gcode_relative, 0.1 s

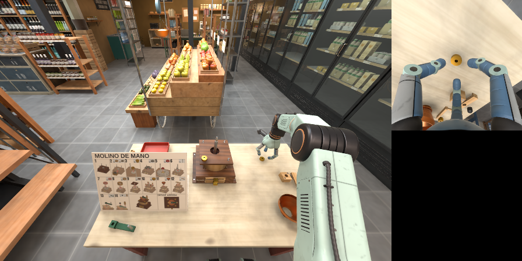R 578 -226 66, 0 0 -100, 1 -100 0, 49, tips 0 -33 146, 28 16 147, -28 17 147. Base. Head 0 41. Camera 59 210 717, 75 0 -66, 0 -100 0

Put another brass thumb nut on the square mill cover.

G91 G1 X0.0 Y0.3 Z-7.0 A0.0 B0.0 C0.0 S38.5
